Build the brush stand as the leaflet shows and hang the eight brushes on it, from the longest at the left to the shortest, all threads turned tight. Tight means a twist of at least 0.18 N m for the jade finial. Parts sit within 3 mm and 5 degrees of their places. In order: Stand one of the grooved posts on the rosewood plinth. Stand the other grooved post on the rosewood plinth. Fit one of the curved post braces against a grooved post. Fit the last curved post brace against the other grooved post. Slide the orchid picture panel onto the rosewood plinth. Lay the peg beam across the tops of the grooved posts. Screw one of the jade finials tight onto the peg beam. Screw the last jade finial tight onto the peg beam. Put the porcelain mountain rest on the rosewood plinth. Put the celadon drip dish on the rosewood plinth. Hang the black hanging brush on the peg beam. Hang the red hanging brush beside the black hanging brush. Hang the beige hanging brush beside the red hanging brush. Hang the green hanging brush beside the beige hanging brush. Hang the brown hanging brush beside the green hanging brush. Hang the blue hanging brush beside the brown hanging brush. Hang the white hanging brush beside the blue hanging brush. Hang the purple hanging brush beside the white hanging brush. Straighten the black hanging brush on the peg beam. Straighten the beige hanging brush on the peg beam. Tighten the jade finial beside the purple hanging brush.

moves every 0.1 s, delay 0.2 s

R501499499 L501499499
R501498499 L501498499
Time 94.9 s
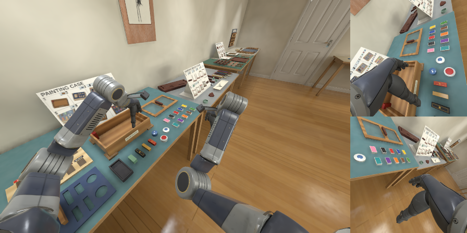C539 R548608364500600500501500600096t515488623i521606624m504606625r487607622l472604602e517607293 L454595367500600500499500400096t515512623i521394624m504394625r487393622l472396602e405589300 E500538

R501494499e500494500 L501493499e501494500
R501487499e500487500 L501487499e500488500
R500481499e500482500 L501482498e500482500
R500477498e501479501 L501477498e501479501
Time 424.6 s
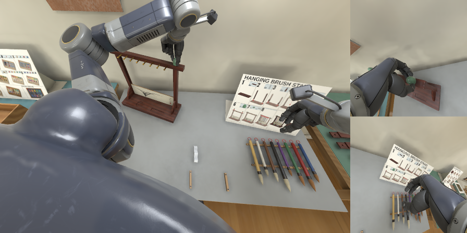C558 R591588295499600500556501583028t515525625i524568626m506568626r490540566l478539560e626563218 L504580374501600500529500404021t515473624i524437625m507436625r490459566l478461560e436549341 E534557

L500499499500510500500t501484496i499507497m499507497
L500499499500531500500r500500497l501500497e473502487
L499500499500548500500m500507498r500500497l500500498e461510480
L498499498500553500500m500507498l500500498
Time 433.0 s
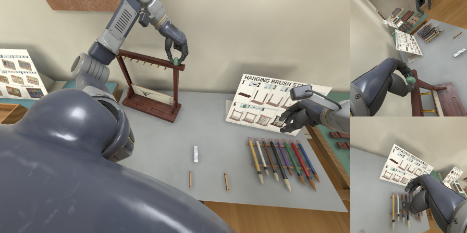C558 R591587295499600499556501583028t515525625i524568626m506568626r490540566l478539560e626563218 L504580374500600500401500515019t517471624i524438625m506437625r490459557l478459551e429568338 E534557

L499500499500480500500t500502500e488501493
L499500499500458500500
L499499498500448500500i500499500e473494483
L500499498501447500500t499501500i500499500m500499500r499500503l500500502
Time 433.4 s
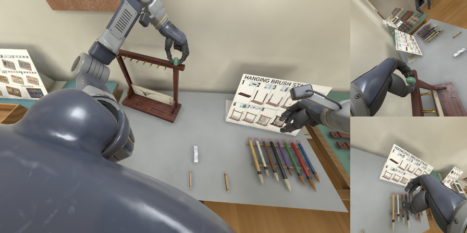C558 R591588295499600499556501583028t515525625i524568626m506568626r490540566l478539560e626563217 L504580374500600500400500496026t517474625i524434625m506433625r491460558l478459552e424569336 E534557

L500499498501448500500i500498500r499501504l501502505
L501499499500448500500e500473501
L501499499500448500500t499500500r500499504l500500503
L501499499500447500500r500499504l500500502e522465513
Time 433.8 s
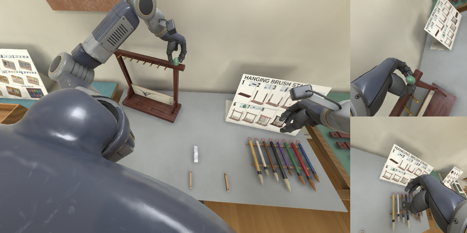C558 R592587295499600500556501583028t515525625i524568626m506568626r490540566l478539560e626563218 L504580374499600500433499426028t516475625i524432625m506432625r490461561l479460556e419560333 E534557

L500499499500446499500l500500502e535475519
L500499499501447500500t500497500i500502500m500502500r500500502l501501502e544488523
L500499499500464500500t500494500i500504500m500504500
Li500504500
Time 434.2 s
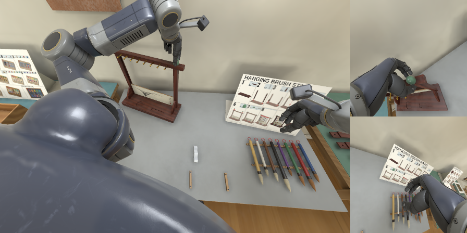C558 R591587295499600499556501583028t515525625i524568626m506568626r490540566l478539560e626563218 L504580374500600500497500400029t515475625i524432625m506432625r490460565l478460558e427550337 E534557

L499500498499497501500t500495500i500504500m500504500
Lt500501499i500504500m500499500
L499500499500500500500i500502500m500499500
L500500499t500492498i499501499m500502499r500500499l500500499
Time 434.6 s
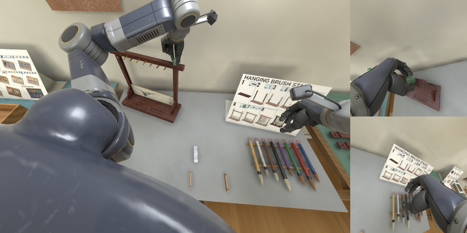C558 R591588295499600500556501583028t515525625i524568626m506568626r490540566l478539560e626563218 L504580374500600500529500404020t515471625i524436625m506435625r490460566l479461560e436549341 E534557

Lt501485497i499503499m500506498r500500497l500500497
L500499499500502500500t500490498i499502499m500504499
L499499499500518500500t500491498i499504499m500505499r500500497l501500497e484502493
L499500499500539500500t500490497i499505498m500506498r500500497e465509484
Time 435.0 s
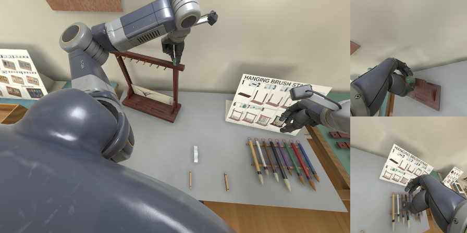C558 R591588295499600499556501583028t515525625i524568626m506568626r490540566l478539560e626563218 L504580374500600500528500404019t515469624i524436625m506435625r490460564l479461558e436549341 E534557

L498500498500551500500t501489497i499506498r500500497l501499498
L499499498500554500500t501487496i499507498m500507497r500500497l500500498
L500499500500553499500t500485495r500500497l500500498e480531488
L500499500500552499500i499508498m499507497l500500498
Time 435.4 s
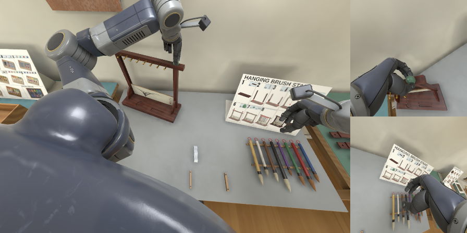C558 R591587295499600500556501583028t515525625i524568626m506568626r490540566l478539560e626563218 L504580374499600500480500402018t516469624i524436625m506435625r490460561l479461555e424553336 E534557

L500499499500552499500r500499498l500499498
L500499499500553499500t500485496
L500500499500554500500e520507513
L501500498501554500500t500486496i499506498m500506498r500499499l500499499e524495516
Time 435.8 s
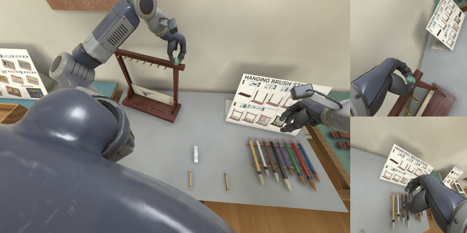C558 R592587295499600499556501583028t515525625i524568626m506568626r490540566l478539560e626563218 L504580374499600499416499445018t516469624i524437625m506435625r490460558l479460552e420566333 E534557

L501499498501538499500t500494498i500503499m500503499
L501499498500516499500t500500499i500499500m500499500r500501500l500500501
L500499498500504501500t500501500i500498500m500498500r500501501l500501501
Lt500502500i500497500m500497500
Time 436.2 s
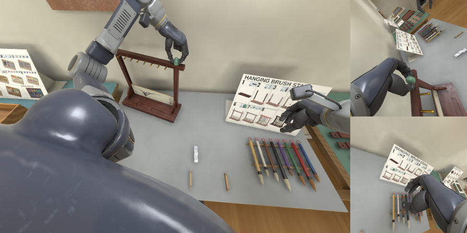C558 R591587295499600499556501583028t515525625i524568626m506568626r490540566l478539560e626563218 L504580374500600500401500514018t515470624i524437625m506436625r490459557l478459551e428567338 E534557

Lt500502500i500497500m500497500
hold
Lt500502500m500499500r500500501l501500501
Li500499500r500500503l501501504
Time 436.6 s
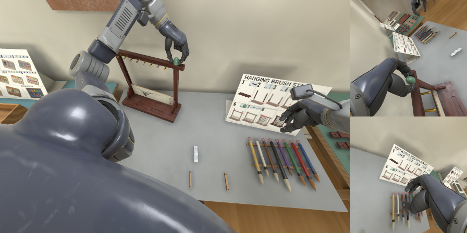C558 R591587295499600500556501583028t515525625i524568626m506568626r490540566l478539560e626563218 L504580374500600499402500518024t515472624i524434625m506432625r491460558l478460552e429567339 E534557

L500499499501499499500t500502500r500501504l500501503
L500499499501483499500i500499500m501500500r500500506
L499499499500462500500r499499504l500500502e477498486
L499499499500451500500r499499503
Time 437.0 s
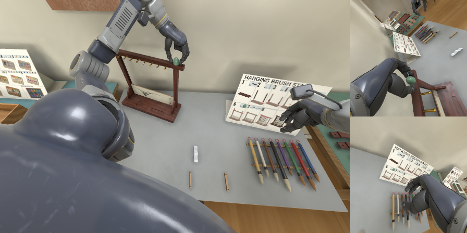C558 R591587295499600499556501583028t515525625i524568626m506568626r490540566l478539560e626563218 L504580374500600500401500517027t515474624i524432625m506432625r491460561l479461555e429567339 E534557

L499499498501449500500r500500502
L500499498500448499500l500500502e487478492
L501499499500448499500
L501500499500448499500
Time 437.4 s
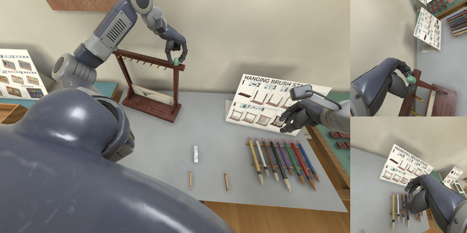C558 R591587295499600500556501583028t515525625i524568626m506568626r490540566l478539560e626563218 L504580374500600501417500445028t515475624i524432625m507432625r490460566l478461557e418562332 E534557

L501500499500447499500l501500501
L501499499500447500500e535479521
L500498499500446500500e546491526
L500499499500458500500t500496500i500504500m500504500e541499521
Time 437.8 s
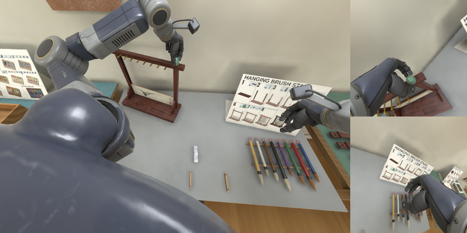C558 R591587295499600499556501583028t515525625i524568626m506568626r490540566l478539560e626563218 L504580374500600500471500404028t515475624i524432625m507432625r490460566l479461559e422552334 E534557

L500500498500480500500
L499500498t500496500i500504500m500504500
L498499498499499500500t500499500i500504500m500504500
Lt500501500i500504500m500499500
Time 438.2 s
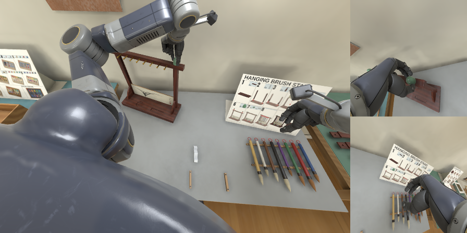C558 R591588295499600499556501583028t515525625i524568626m506568626r490540566l478539560e625563218 L504580374501600501528501404023t515473624i524435625m507434625r490460566l479461559e435550341 E534557

Li500504500m500499500
Lt500496499i499500500m500502500
Lt500490498i499502499m500505499r500500498l500500498
L500500499500512500500r500500497e491501496
